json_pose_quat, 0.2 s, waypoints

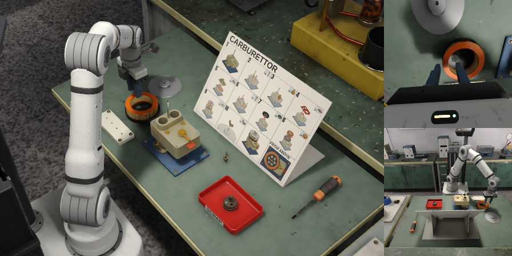R 425 354 64, -1 -1 -100, 4 -100 1, 36. Base. Camera -185 -829 1292, 40 55 -73, 81 -58 0
{"arm": {"position": [0.425, 0.354, 0.064], "rotation": [0.005, 1.000, 0.021, -0.004], "gripper": 0.036}, "base": [0.000, 0.000, 0.000]}

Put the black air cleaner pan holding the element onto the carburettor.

{"arm": {"position": [0.422, 0.360, 0.058], "rotation": [0.002, 1.000, 0.021, -0.003]}}
